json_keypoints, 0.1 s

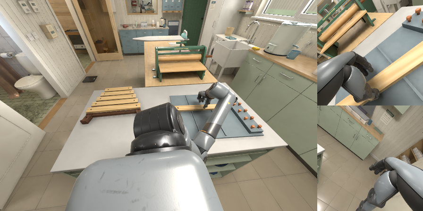R 585 -68 340, 0 0 -100, 100 0 0, 96, tips 17 -13 122, 29 106 123, 6 107 125, -18 107 121. L 440 585 66, 0 -1 -100, -7 -100 1, 45, tips 17 -16 124, 26 -78 125, 6 -77 124, -13 -41 67. Base. Head 83 45. Camera 60 81 587, 9 71 -70, 99 -12 0
{"right": {"points": [585.5, -68.1, 459.6, 527.5, -68.1, 339.6, 643.5, -68.0, 339.5], "thumb": [16.8, -12.7, 121.9], "index": [29.1, 106.0, 123.5], "middle": [5.6, 107.0, 124.6], "ring": [-18.0, 106.8, 121.1]}, "left": {"points": [439.4, 585.7, 186.2, 437.6, 552.5, 66.4, 442.3, 617.6, 66.0], "thumb": [16.6, -15.8, 123.5], "index": [26.3, -77.6, 124.9], "middle": [5.6, -77.4, 124.3], "ring": [-13.1, -40.5, 66.8]}, "base": [0.0, 0.0, 0.000], "head": [1.451, 0.781]}

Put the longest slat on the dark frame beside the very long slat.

{"right": {"points": [585.9, -68.2, 459.3, 527.8, -68.2, 339.4, 643.8, -68.2, 339.3]}, "left": {"points": [438.8, 585.7, 184.1, 437.0, 552.6, 64.3, 441.7, 617.7, 64.0], "thumb": [16.7, -15.5, 123.5], "index": [26.4, -77.8, 124.9], "middle": [5.6, -77.3, 124.3], "ring": [-13.2, -40.5, 66.9]}}
